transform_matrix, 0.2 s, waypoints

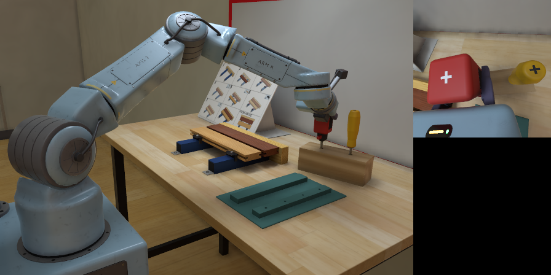R 799 -15 171, 80 26 -55, 31 -95 0, 41. Base. Camera -52 -665 431, 52 80 -31, 84 -55 0
matrix: 0.520 0.307 0.797 0.799 0.167 -0.952 0.258 -0.015 0.838 -0.001 -0.546 0.171; gripper: 0.041
base: 0.000 0.000 0.000

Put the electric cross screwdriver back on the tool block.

matrix: 0.520 0.308 0.797 0.799 0.163 -0.952 0.261 -0.014 0.838 -0.005 -0.545 0.171; gripper: 0.032
